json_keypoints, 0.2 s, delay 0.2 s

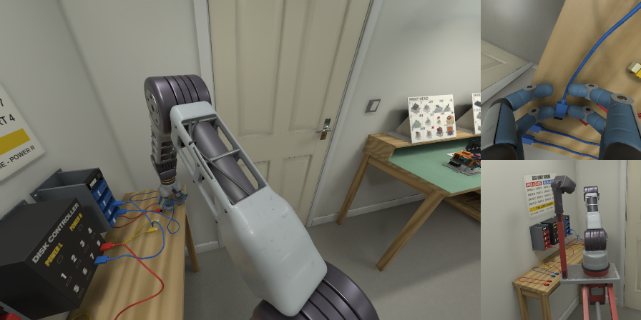R 924 -8 819, 7 1 -100, -6 100 0, 20, tips 19 -18 131, 18 18 131, -18 17 131, -18 -18 131. Base. Camera 276 132 1414, 65 -56 -51, -65 -76 0
{"arm": {"points": [914.7, -9.2, 938.8, 924.7, -28.0, 819.1, 922.3, 11.5, 819.2], "thumb": [18.7, -17.5, 130.7], "index": [18.4, 18.0, 130.6], "middle": [-18.4, 17.3, 130.8], "ring": [-18.4, -17.6, 130.6]}, "base": [0.0, 0.0, 0.000]}

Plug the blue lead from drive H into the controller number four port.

{"arm": {"points": [915.1, -7.8, 938.7, 924.4, -28.0, 819.0, 923.9, 12.8, 819.0], "thumb": [18.7, -18.5, 130.6], "index": [18.4, 17.6, 130.9], "middle": [-18.4, 17.6, 131.0], "ring": [-18.4, -17.9, 130.7]}, "base": [0.0, -0.1, 0.000]}
